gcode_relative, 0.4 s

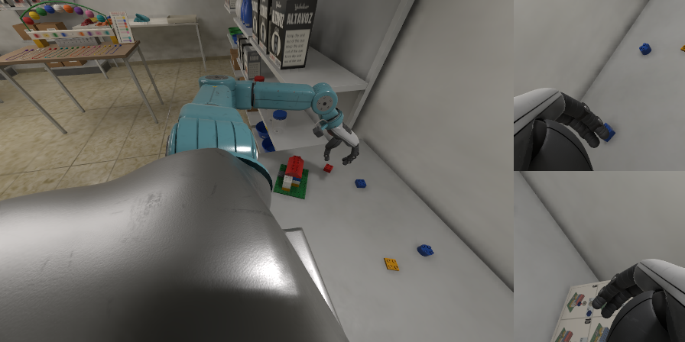R 470 -300 237, 0 0 -100, 96 29 0, 51, tips 15 14 124, 21 80 125, 4 79 125. L 449 431 167, -2 0 -100, -92 38 1, 44, tips 15 -17 124, 23 -76 125, 7 -76 125. Base. Head 78 49. Camera 91 76 583, 14 65 -75, 98 -21 0

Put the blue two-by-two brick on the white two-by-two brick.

T1 G91 G1 X0.0 Y0.0 Z0.0 A0.0 B0.0 C0.0 S51.1
T2 G91 G1 X38.7 Y-4.1 Z0.0 A0.3 B-0.1 C2.0 S43.7
